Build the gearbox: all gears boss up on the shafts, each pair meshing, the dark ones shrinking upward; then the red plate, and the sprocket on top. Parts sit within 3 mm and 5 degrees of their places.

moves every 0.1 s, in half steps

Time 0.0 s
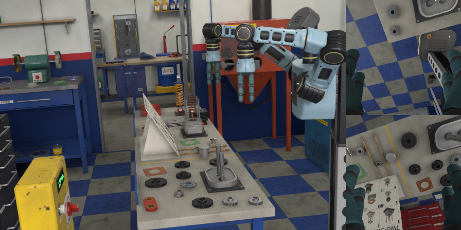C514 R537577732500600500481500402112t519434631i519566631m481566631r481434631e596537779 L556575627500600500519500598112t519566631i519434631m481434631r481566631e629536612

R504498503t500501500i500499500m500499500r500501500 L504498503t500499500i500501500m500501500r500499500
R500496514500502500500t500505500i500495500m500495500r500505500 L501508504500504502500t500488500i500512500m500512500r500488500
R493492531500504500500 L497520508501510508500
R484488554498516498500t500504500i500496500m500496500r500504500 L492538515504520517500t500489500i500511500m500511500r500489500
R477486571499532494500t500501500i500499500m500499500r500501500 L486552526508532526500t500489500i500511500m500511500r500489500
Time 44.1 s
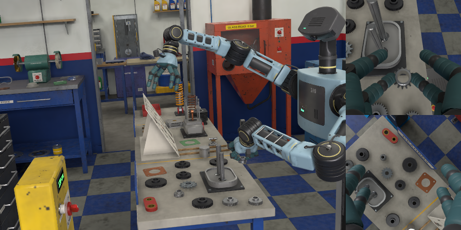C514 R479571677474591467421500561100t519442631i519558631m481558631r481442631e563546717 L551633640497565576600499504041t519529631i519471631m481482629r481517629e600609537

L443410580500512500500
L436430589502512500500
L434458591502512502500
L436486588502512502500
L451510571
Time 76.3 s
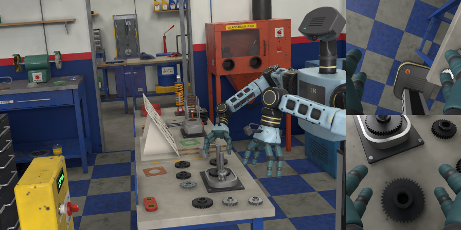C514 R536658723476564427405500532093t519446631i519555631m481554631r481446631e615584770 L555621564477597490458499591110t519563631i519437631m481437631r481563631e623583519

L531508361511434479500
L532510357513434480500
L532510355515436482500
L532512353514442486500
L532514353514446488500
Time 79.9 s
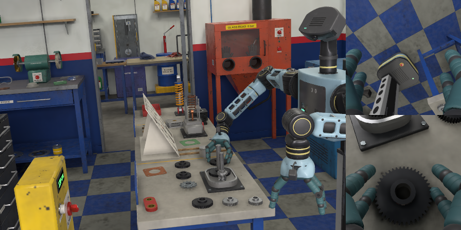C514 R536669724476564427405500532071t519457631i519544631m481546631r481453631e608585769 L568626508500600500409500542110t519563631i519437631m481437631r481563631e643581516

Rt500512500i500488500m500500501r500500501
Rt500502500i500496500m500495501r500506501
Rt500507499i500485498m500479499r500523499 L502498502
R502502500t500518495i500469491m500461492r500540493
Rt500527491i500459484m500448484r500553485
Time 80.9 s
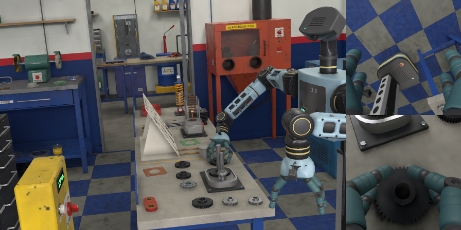C514 R536669724476564427405500532028t519475630i519519629m481545631r481454631e608585769 L568626508500600500409500542110t519563631i519437631m481437631r481563631e643581516

R502492500m500475498r500527498
R502476500t500498500m500473497r500530497
R500450498m500470497r500532496
R501420494500498500500m500467496r500534495
R502396484500492500500m500464495r500537494
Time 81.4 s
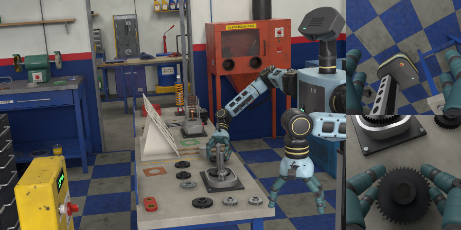C514 R536663723476564427405500532045t519469631i519530631m481545631r481455631e612584770 L567626508501600500409500542110t519563631i519437631m481437631r481563631e643581516

R500380472500486500500m500462493r500539493
R498376457500480500500m500459492r500541492
R497378441500474500500m500457491r500544490
R495384424500466500500m500454489r500546489
R495394412500460500500m500452488r500548488
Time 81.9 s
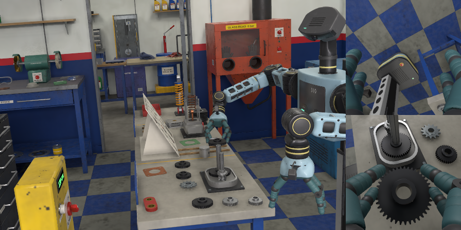C514 R535640714486565425402500518045t519469631i519530631m481545632r481456631e615582770 L567626508500600500409500542110t519563631i519437631m481437631r481563631e643581516

R494408402500456500500m500450486r500550486
R494422394498454500500m500448485r500552484
R494442390498454500500m500447484
R495460388498452502500
R496478390498454502500e393492460 Le496500499
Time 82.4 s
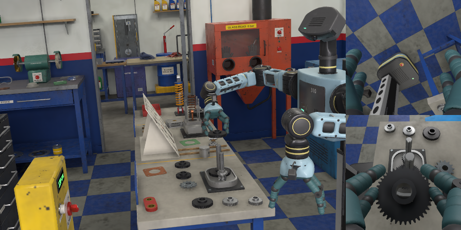C514 R534625693511565424401500486045t519469631i519530631m481545632r481456632e598582766 L567626508500600500409500542110t519563631i519437631m481437631r481563631e643581516

R495496396500458502500
R497510411500468500500
R498520431500478500500
R501518456
R501512478
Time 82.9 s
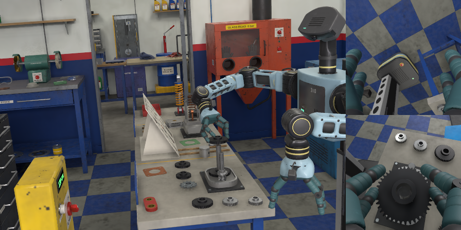C514 R534627676528564429407501464045t519469631i519530631m481545632r481456632e581581758 L567626508500600500409500542110t519563631i519437631m481437631r481563631e643581516

hold
hold
hold
hold
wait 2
R504510503
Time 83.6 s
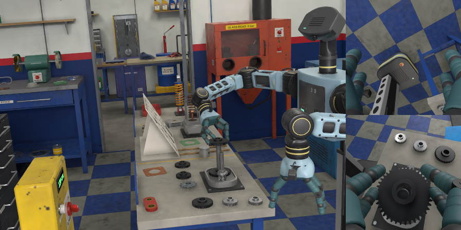C514 R533628675528564428407500464045t519469631i519530631m481545632r481456632e581582758 L567626508500600500409500542110t519563631i519437631m481437631r481563631e643581516

R506522503500502500500
R506536503
R504548501
R502566500
R502586500
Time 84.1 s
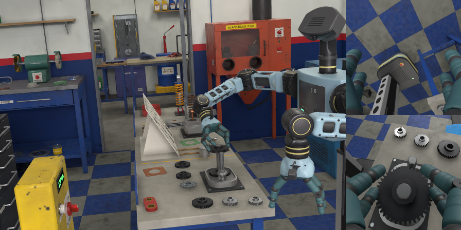C514 R534638675527564428406500465045t519469631i519530631m481545632r481456632e580584757 L567626508500600500409500542110t519563631i519437631m481437631r481563631e643581516

R502600500e478522483
R502602500
R502590500
R504570501
R504542501
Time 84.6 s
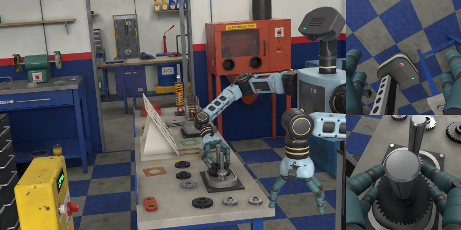C514 R534656675527564428406500465045t519469631i519530631m481545632r481456632e576589754 L567626508500600500409500542110t519563631i519437631m481437631r481563631e643581516

hold
R502506500
R502500500
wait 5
Rm500492501r500508501
Rm500511499r500489499
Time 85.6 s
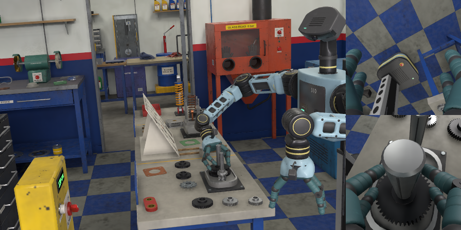C514 R534658675527564428406500465045t519469631i519530631m481545632r481455632e576590754 L568626508500600500409500542110t519563631i519437631m481437631r481563631e643581516

Rm500512499r500487499
Rm500514498r500485498
Rm500504499r500496499
Rm500497500r500504500
Rm500494501r500507501
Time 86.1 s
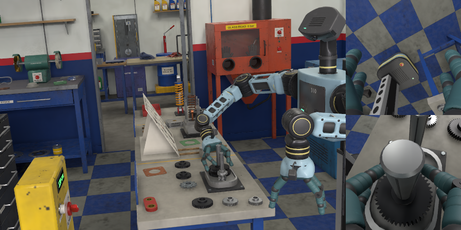C514 R534658675527564428406500465045t519469631i519530631m481556631r481444631e576590754 L568626508500600500409500542110t519563631i519437631m481437631r481563631e643581516

hold
Rr500503500
Rr500502500
Rm500499500
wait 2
R502474500t500481500i500519500m500498500r500501500 L502496500500492502500
R502444500t500476500i500524500m500503500r500496500 L502492500500480502500
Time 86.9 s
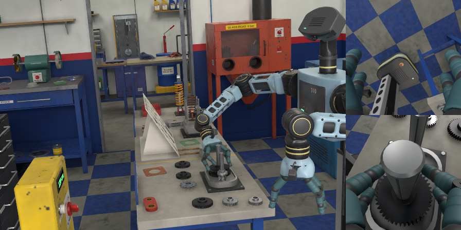C514 R534657675527564428406500465052t519465631i519534632m481551631r481450631e576589754 L567626508500600500409500541110t519563631i519437631m481437631r481563631e643581516

R502406500 L502490500500464500500
R502380500 L502490500500450500500
R502366502 L502490500500440500500
R503368505e516464515 L502492500500434500500
R505394521504500501500 L502494502500432500500
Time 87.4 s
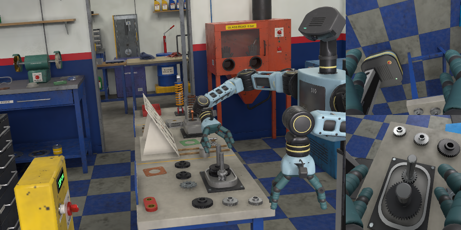C514 R534635675526565428406500465092t519446631i519554631m481554631r481446631e580583758 L567624508500600500400500509110t519563631i519437631m481437631r481563631e643581516

R504422543510502503500 L502494502500432500500
R505450578517506507500 L502494502500432500500
R506468610523508508500 L502494502500430500500
R506482632527508508500 L504494501500430500500
R507492643529508508500 L504496501500430500500
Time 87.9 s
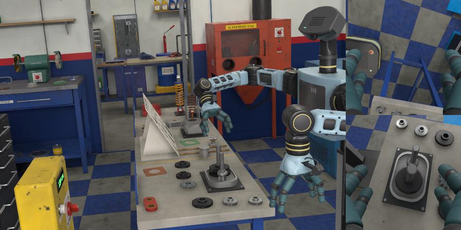C514 R534624691521573435405500469092t519445631i519554631m481554631r481446631e590580763 L567623508500600500408500461110t519563631i519437631m481437631r481563631e643580516

R506500647529508508500 L502496500500432500500
R506506649531508509500 L502498500500432500500
R506510649531508507500 L502498500500432500500
R506514649531508507500 L502498500500430500500
R508518649529508506500 L502498500500430500500
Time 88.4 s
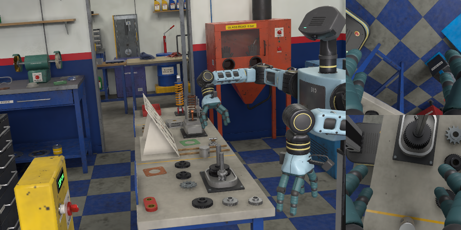C514 R535625720513586450403500475092t519445631i519554631m481554631r481446631e602580768 L568623508500600500437500422110t519563631i519437631m481437631r481563631e643580516

R506522649529510506500e537510510 L502498500500432500500
R506528647531510507500e533512507 L502498500500432500500e498502500
R507532645532508505500 L502498500500432500500
R507536645532508505500 L502498500500430500500
R507542643532508505500 L502500500500430500500
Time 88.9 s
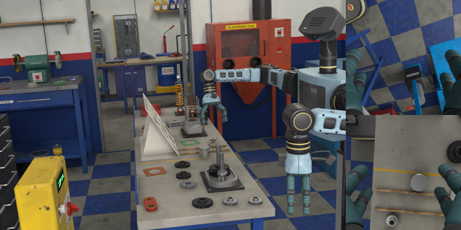C514 R535630750506594468402500481092t519445631i519554631m481554631r481446631e609582769 L568623508500600500481500402110t519563631i519437631m481437631r481563631e643581516

R507548641532508505500 L502500500500432500500
R508554639532508505500 L502500500500432500500
R506564634530508504500 L502500500500432500500
R507576628530508504500 L502502500500430500500
R505590614530508504500 L502502500500430500500
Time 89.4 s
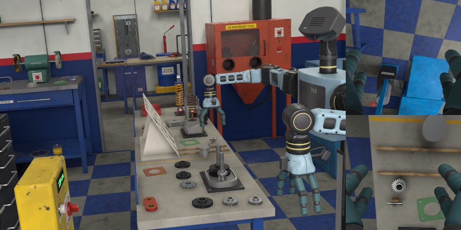C514 R536640775502599484401500487092t519445631i519554631m481554631r481446631e610582769 L568623508500600500524500403110t519563631i519437631m481437631r481563631e643581516

R505600600528506504500 L502502500500432500500
R505596572522504503500 L502504498500432500500
R504582543 L502504498500432500500
R505554521508502501500 L502506498502432500500
R503528509 L502508498502436500500
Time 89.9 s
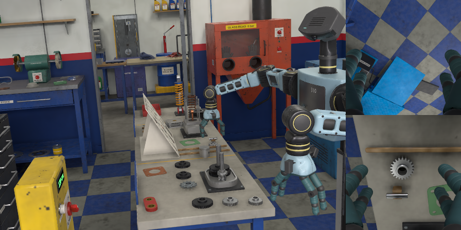C514 R536659792500600499400500490092t519445631i519554631m481554631r481446631e606583769 L568624508500600500570500429110t519563631i519437631m481437631r481563631e643581516

R503510505504500501500 L502510498500448500500
L502510498500462500500
R502500500 L502508500500476500500
L502504500
hold
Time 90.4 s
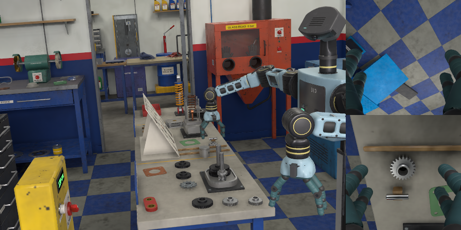C514 R537661792500600500400500490092t519445631i519554631m481554631r481446631e606583769 L568626507500600500586500450110t519563631i519437631m481437631r481563631e643581516

hold
hold
R502504500t500506500i500495500m500495500r500506500
R502508502t500512500i500489500m500489500r500512500
R502512502t500512500i500489500m500489500
R502514502t500512500i500489500m500489500r500511500
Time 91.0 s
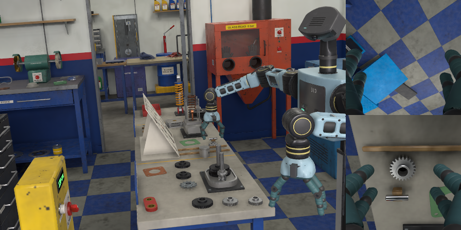C514 R537662792500600500400500490074t519456631i519546631m481546631r481455631e606583769 L568626507500600500587500450110t519563631i519437631m481437631r481563631e643581516

R502516500t500512500i500489500m500489500r500511500
R502516500t500511500i500489500m500489500r500512500
R502514500t500505500i500490500m500489500r500510500
R502514500t500504500i500495500m500495500r500505500
R502514500t500501500i500499500m500499500r500501500
